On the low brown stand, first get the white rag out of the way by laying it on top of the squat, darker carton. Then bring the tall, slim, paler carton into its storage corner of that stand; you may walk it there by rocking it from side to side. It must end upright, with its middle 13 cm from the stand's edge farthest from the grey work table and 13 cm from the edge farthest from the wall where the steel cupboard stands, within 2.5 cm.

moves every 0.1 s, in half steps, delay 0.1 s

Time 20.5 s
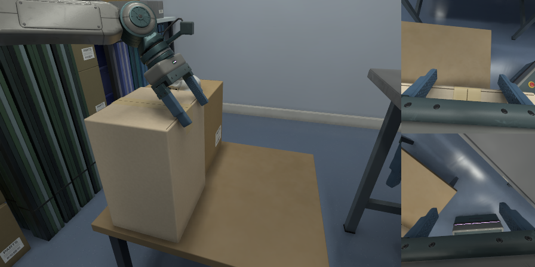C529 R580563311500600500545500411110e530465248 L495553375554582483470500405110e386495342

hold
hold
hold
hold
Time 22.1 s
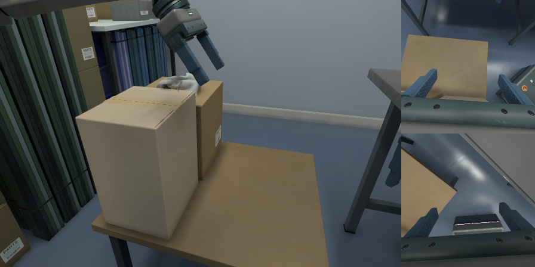C529 R580563311500600500545500411110e530465248 L506530373554583483469501405110e393494348

hold
hold
hold
hold
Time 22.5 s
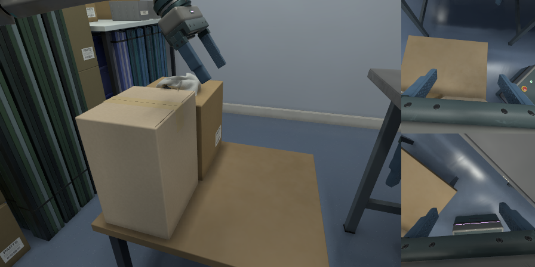C529 R580563311500600500545500411110e530465248 L506530372554583483469501405110e393494348

hold
hold
hold
hold
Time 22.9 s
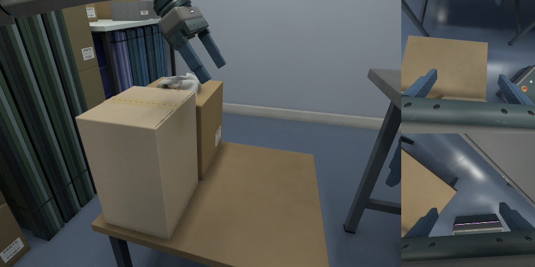C529 R580563311500600500545500411110e530465248 L506530372554583483469501405110e393494348

done
